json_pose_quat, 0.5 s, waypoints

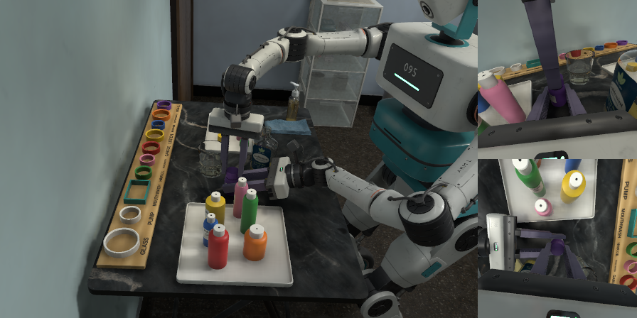R 576 -47 77, 0 0 -100, 89 -47 0, 33. L 581 -50 29, 83 -44 -34, -47 -88 0, 37. Base. Camera 848 784 710, -27 -78 -56, -96 28 7
{"right": {"position": [0.576, -0.047, 0.077], "rotation": [0.001, 0.856, 0.517, 0.001], "gripper": 0.033}, "left": {"position": [0.581, -0.050, 0.029], "rotation": [0.137, 0.796, -0.198, 0.556], "gripper": 0.037}, "base": [0.000, 0.000, 0.000]}

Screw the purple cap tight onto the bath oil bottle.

{"right": {"rotation": [0.001, 0.830, 0.558, -0.001], "gripper": 0.048}, "left": {"position": [0.582, -0.050, 0.029], "rotation": [0.136, 0.795, -0.199, 0.556], "gripper": 0.028}}
